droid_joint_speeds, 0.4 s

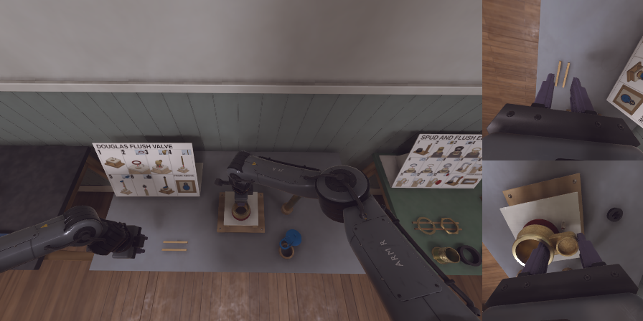R joints 71 -1 -114 58 -60 -5 -117, 482 -1 136, 0 0 -100, 100 -1 0, 53. L joints 70 73 -113 118 -54 -24 39, 288 363 188, 0 0 -100, 100 0 0, 32. Torso joints 786. Base. Head 0 62. Camera 224 0 960, 47 0 -88, 0 -100 0

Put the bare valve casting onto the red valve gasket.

[-0.10, -0.07, -0.06, -0.19, 0.09, 0.03, -0.08, 0.54, 0.00, 0.00, 0.00, 0.00, 0.00, 0.00, 0.00, 0.66, 0.000, 0.000, 0.000, 0.000, 0.00, 0.00]
